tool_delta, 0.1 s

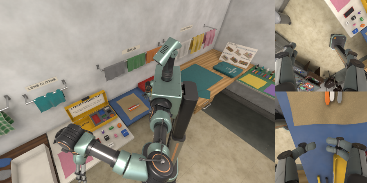R 84 1237 1154, 0 100 0, -56 0 83, 24, tips 0 -21 129, 12 20 131, -12 20 131. L -244 676 245, 0 100 0, 18 0 98, 126, tips 0 75 145, 12 -74 147, -12 -74 147. Base. Camera 2072, -2 69 73, 100 3 0

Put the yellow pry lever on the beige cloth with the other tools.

R449496498500500500500t500500500i500500500m500500500 L500500500 B500500500
